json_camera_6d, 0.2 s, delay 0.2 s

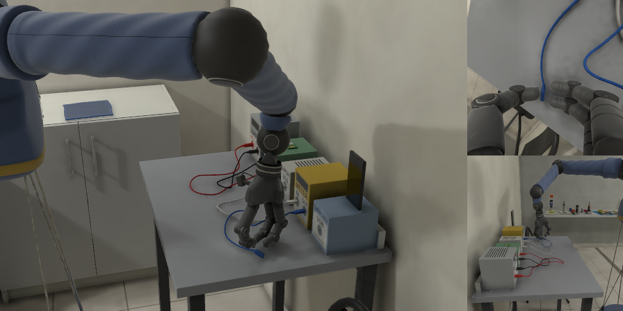R 56 215 1367, -13 96 24, 67 -9 73, 16, tips 0 -20 159, 15 18 160, -15 18 160. Camera 778, 0 -91 -41
{"arm": {"position": [0.056, 0.215, 1.367], "rotation": [-0.727, -0.261, 0.635, 0.673, -0.090, 0.734], "gripper": 0.016, "thumb": [0.000, -0.020, 0.159], "index": [0.015, 0.018, 0.160], "middle": [-0.015, 0.018, 0.160]}}

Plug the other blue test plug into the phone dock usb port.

{"arm": {"position": [0.057, 0.226, 1.371], "rotation": [-0.718, -0.254, 0.647, 0.672, -0.011, 0.741], "gripper": 0.007, "thumb": [0.000, -0.016, 0.158], "index": [0.015, 0.014, 0.159], "middle": [-0.015, 0.014, 0.159]}}
